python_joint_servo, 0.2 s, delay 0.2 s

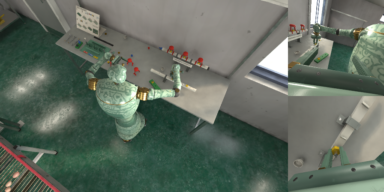R joints 58 70 -52 87 -139 110 41, 460 -492 944, 0 -1 -100, -90 -45 0, 22. L joints 49 40 -37 112 -68 77 -76, 380 54 1160, -30 -95 -7, -95 30 5, 110. Torso joints 344. Base. Camera -506 -406 2437, 41 12 -91, 23 -97 -2
right.servo_j([1.009, 1.221, -0.906, 1.524, -2.417, 1.925, 0.712])
right.gripper.move(0.022)
left.servo_j([0.860, 0.706, -0.638, 1.959, -1.195, 1.336, -1.332])
left.gripper.move(0.110)
torso.move(0.344)
base.move(0.000, 0.000, 0.000)

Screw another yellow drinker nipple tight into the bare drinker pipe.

right.servo_j([0.922, 1.190, -0.778, 1.522, -2.501, 1.990, 1.568])
right.gripper.move(0.018)
